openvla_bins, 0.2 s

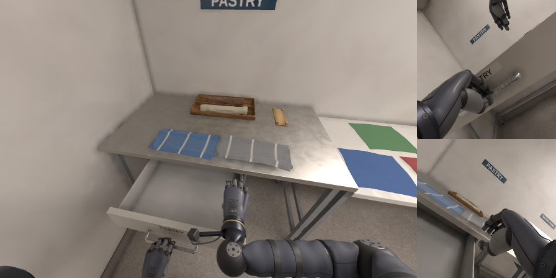R 77 191 580, 12 11 99, 12 -99 10, 24, tips 15 27 124, 21 66 125, 4 67 125, -13 67 121, -28 68 110. L -139 399 602, 16 1 99, -15 99 1, 4, tips 15 -36 124, 21 -55 126, 4 -55 126, -13 -56 122, -28 -51 109. Base. Head 11 40. Camera 1450, 0 -76 -64

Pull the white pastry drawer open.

128 128 128 128 128 128 66 128 128 128 128 128 128 128 128 128 128 128 128 128 128 128 127 131 125 128 128 128 0 128 128 128 128 128 128 128 128 128 128 128 128 128 128 128 128 128 128 128 128
